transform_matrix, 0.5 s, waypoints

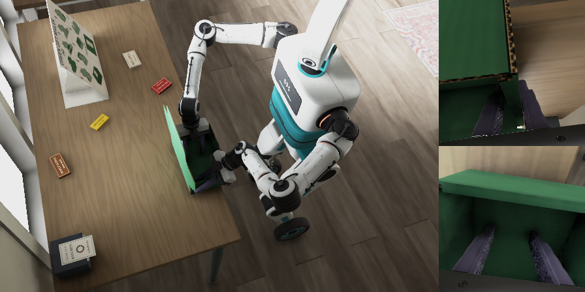R 480 -28 17, 0 24 -97, -100 -2 0, 58. L 516 125 32, 71 0 -71, -2 100 -2, 24. Base. Camera 754 818 1514, -22 -48 -85, -94 33 6
right matrix: 0.022 -1.000 -0.002 0.480 -0.971 -0.022 0.238 -0.028 -0.238 -0.003 -0.971 0.017; gripper: 0.058
left matrix: -0.706 -0.023 0.707 0.516 -0.029 1.000 0.004 0.125 -0.707 -0.018 -0.707 0.032; gripper: 0.024
base: 0.000 0.000 0.000

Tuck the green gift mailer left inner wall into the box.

right matrix: 0.021 -1.000 0.000 0.480 -0.971 -0.021 0.238 -0.028 -0.238 -0.005 -0.971 0.009
left matrix: -0.704 -0.029 0.710 0.516 -0.017 1.000 0.024 0.134 -0.710 0.005 -0.704 0.027; gripper: 0.012
